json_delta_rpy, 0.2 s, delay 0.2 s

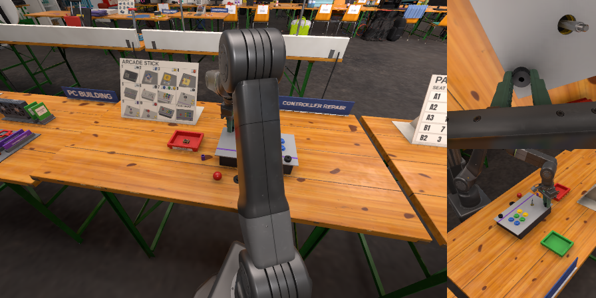R 541 316 75, 0 0 -100, -100 0 0, 23. Base. Camera -93 40 569, 67 33 -67, 45 -90 0

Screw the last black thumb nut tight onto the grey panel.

{"arm": {"position": {"x": -0.9, "y": -0.1, "z": -0.1}, "grip": 0.32}}
